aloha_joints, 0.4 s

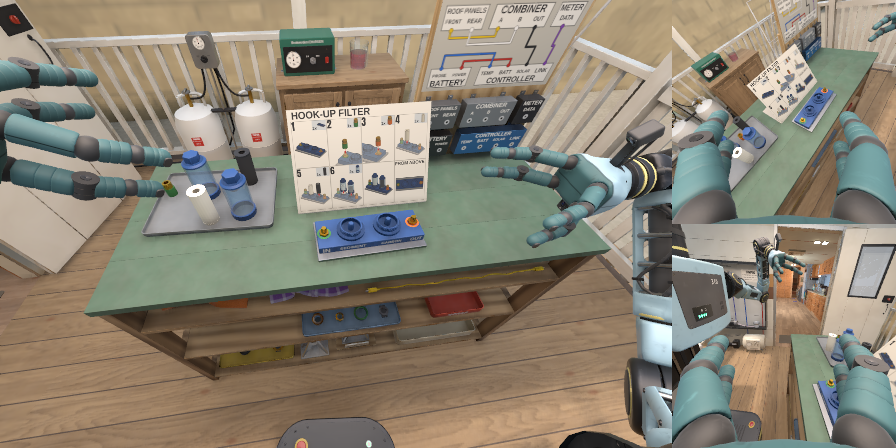R joints 16 42 18 99 -46 104 -148, 388 -263 1236, -9 99 -7, 99 9 6, 112, tips 19 -66 131, 19 66 131, -19 66 131, -19 -66 131. L joints 37 66 21 142 -82 88 -83, 371 210 1347, 71 -50 -50, -67 -69 -27, 112, tips 19 66 131, 19 -66 131, -19 -66 131, -19 66 131. Torso joints 790. Base. Camera 126 -2 1486, 65 -2 -76, -3 -100 0
[0.639, 1.147, 0.366, 2.476, -1.434, 1.534, -1.444, 1.00, 0.019, 0.066, 0.131, 0.019, -0.066, 0.131, -0.019, -0.066, 0.131, -0.019, 0.066, 0.131, 0.288, 0.728, 0.312, 1.727, -0.804, 1.807, -2.591, 1.00, 0.019, -0.066, 0.131, 0.019, 0.066, 0.131, -0.019, 0.066, 0.131, -0.019, -0.066, 0.131, 0.790, 0.000, 0.000, 0.000]

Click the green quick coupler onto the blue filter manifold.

[0.640, 1.149, 0.361, 2.474, -1.436, 1.531, -1.445, 1.00, 0.019, 0.066, 0.131, 0.019, -0.066, 0.131, -0.019, -0.066, 0.131, -0.019, 0.066, 0.131, 0.291, 0.728, 0.310, 1.723, -0.805, 1.807, -2.592, 1.00, 0.019, -0.066, 0.131, 0.019, 0.066, 0.131, -0.019, 0.066, 0.131, -0.019, -0.066, 0.131, 0.790, 0.066, -0.004, -0.049]
